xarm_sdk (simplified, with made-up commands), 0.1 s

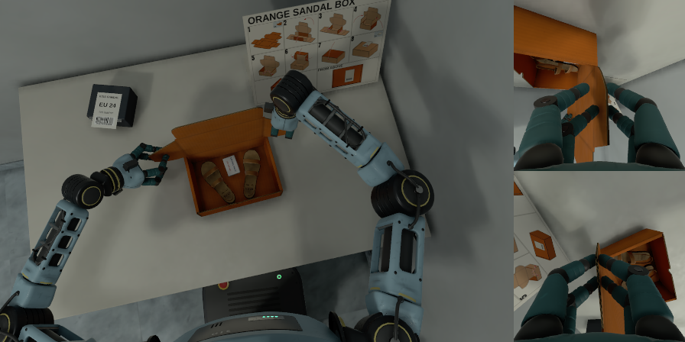R 567 -148 215, 4 0 -100, -95 32 -4, 0, tips 19 -8 130, 19 4 130, -19 8 131, -19 -5 130. L 525 188 180, 42 -65 -63, 85 52 4, 20, tips 19 15 131, 19 -21 131, -19 -8 131, -19 16 131. Base. Camera 251 -38 1118, 22 -3 -98, -13 -99 0
right.set_servo_cartesian([567.4, -148.1, 215.5, -177.7, 0.8, -108.6])
right.set_gripper_position(0)
right.move_thumb(18.5, -7.7, 130.2)
right.move_index(18.6, 4.4, 130.4)
right.move_middle(-18.6, 7.6, 131.1)
right.move_ring(-18.6, -4.6, 130.2)
left.set_servo_cartesian([525.4, 187.6, 179.7, 176.4, 50.5, 118.4])
left.set_gripper_position(152)
left.move_thumb(19.0, 15.1, 131.3)
left.move_index(18.6, -21.1, 130.6)
left.move_middle(-18.6, -7.6, 131.0)
left.move_ring(-18.6, 15.6, 130.7)
base.move(0.0, 0.0, 0.0)

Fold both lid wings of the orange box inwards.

right.set_servo_cartesian([555.9, -143.8, 215.0, -177.5, 1.9, -120.0])
right.set_gripper_position(4)
right.move_thumb(18.6, 22.3, 108.2)
right.move_index(18.6, -35.8, 93.0)
right.move_middle(-18.6, -35.4, 90.8)
right.move_ring(-18.6, 34.7, 93.8)
left.set_servo_cartesian([512.3, 178.9, 178.1, 175.8, 51.6, 129.0])
left.set_gripper_position(0)
left.move_thumb(19.0, 1.1, 125.3)
left.move_index(18.6, -2.1, 123.6)
left.move_middle(-18.6, 9.4, 121.0)
left.move_ring(-18.6, -3.4, 122.7)
